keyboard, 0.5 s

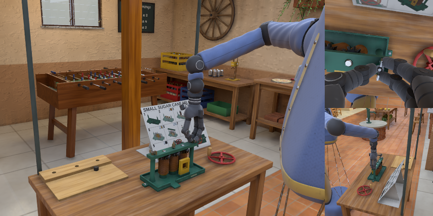R 164 519 1331, 0 100 0, 74 0 68, 4, tips 0 -14 175, 15 14 178, -15 10 177. Base. Camera 685, 1 27 96, 100 -3 0

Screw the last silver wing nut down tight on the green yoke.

> w1 e44 x4 thumb 0 1 -1 index 0 -1 0 middle 0 -1 -1
